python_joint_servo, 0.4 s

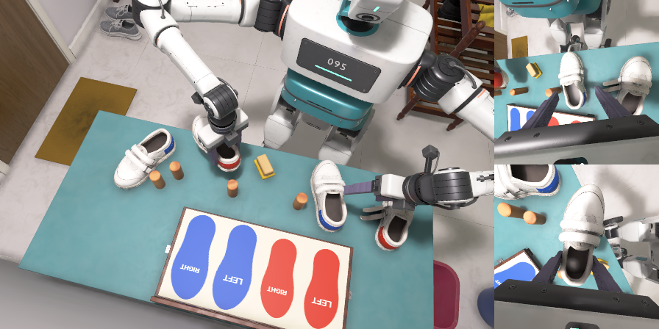R joints 111 46 -108 117 -78 81 1, 398 -183 124, 0 1 -100, -92 40 1, 69. L joints 85 71 -72 123 113 -89 -105, 340 215 166, -10 -36 -93, -37 88 -30, 91. Torso joints 302. Base. Camera 743 40 961, -38 -16 -91, -47 88 3
right.servo_j([1.936, 0.807, -1.880, 2.035, -1.357, 1.420, 0.017])
right.gripper.move(0.069)
left.servo_j([1.490, 1.233, -1.264, 2.138, 1.978, -1.549, -1.836])
left.gripper.move(0.091)
torso.move(0.302)
base.move(0.000, 0.000, 0.000)

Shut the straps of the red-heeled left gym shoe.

right.servo_j([1.811, 0.818, -1.934, 2.041, -1.505, 1.329, -0.118])
right.gripper.move(0.059)
left.servo_j([1.417, 1.387, -1.285, 2.168, 1.696, -1.658, -2.255])
